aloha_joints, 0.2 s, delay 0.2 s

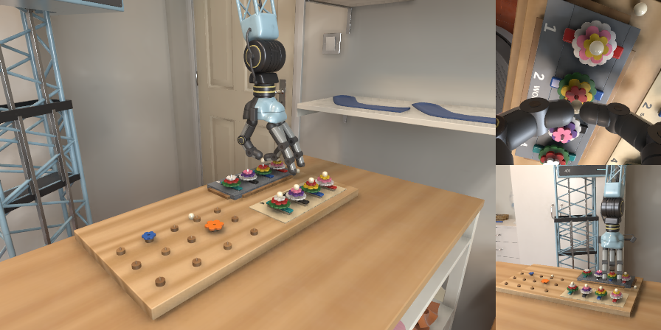R joints -20 72 -12 98 47 16 -17, 668 109 85, 0 0 -100, 98 -22 0, 5, tips 0 -17 158, 30 100 174, 0 11 160, -30 100 174. Torso joints 882. Camera 895 -757 373, -28 90 -32, 95 30 -1
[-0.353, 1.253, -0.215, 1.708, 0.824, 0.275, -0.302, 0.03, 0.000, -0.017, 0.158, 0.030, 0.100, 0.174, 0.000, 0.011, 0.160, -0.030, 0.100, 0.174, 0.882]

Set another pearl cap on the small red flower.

[-0.350, 1.271, -0.209, 1.695, 0.824, 0.269, -0.302, 0.00, 0.000, -0.013, 0.156, 0.030, 0.101, 0.174, 0.000, 0.007, 0.158, -0.030, 0.100, 0.174, 0.882]
